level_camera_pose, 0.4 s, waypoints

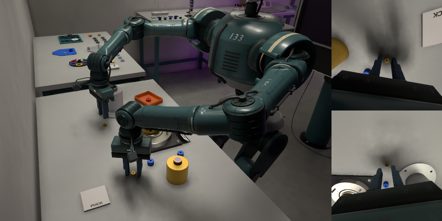R -230 536 868, 0 100 -1, -63 0 78, 26. L -87 579 598, 0 100 0, -100 0 8, 26. Base. Camera 593, 1 51 86, 100 -2 0
R442634467500600499437500578026 L478645400500600500400500508026 B500500500

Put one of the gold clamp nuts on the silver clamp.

L478645399500600500400500508000
